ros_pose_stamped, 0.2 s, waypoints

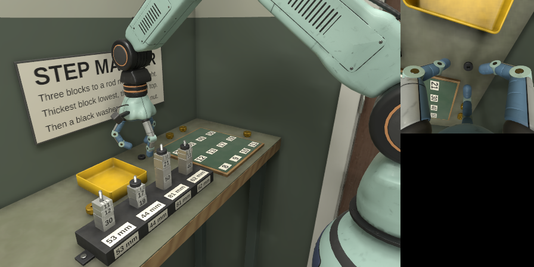R 552 8 26, 0 0 -100, 97 -26 0, 55, tips 0 -44 145, 27 16 135, -26 15 134. Base. Camera 12 482 354, 54 -75 -38, -82 -58 -1
pose: {position: {x: 0.5525, y: 0.0081, z: 0.0262}, orientation: {x: -0.793, y: -0.609, z: 0.001, w: 0.000}}
gripper: {position: 0.0546}
thumb: {thumb_x: 0.0000, thumb_y: -0.0440, thumb_z: 0.1454}
index: {index_x: 0.0273, index_y: 0.0158, index_z: 0.1345}
middle: {middle_x: -0.0262, middle_y: 0.0153, middle_z: 0.1337}
base: {forward: 0.0000, left: 0.0000, turn_left: 0.000}

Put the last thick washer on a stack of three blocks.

pose: {position: {x: 0.5547, y: 0.0076, z: 0.0202}, orientation: {x: -0.793, y: -0.609, z: 0.001, w: 0.000}}
gripper: {position: 0.0412}
thumb: {thumb_x: 0.0000, thumb_y: -0.0320, thumb_z: 0.1334}
index: {index_x: 0.0233, index_y: 0.0138, index_z: 0.1325}
middle: {middle_x: -0.0232, middle_y: 0.0133, middle_z: 0.1327}
base: {forward: -0.0001, left: 0.0002, turn_left: 0.000}
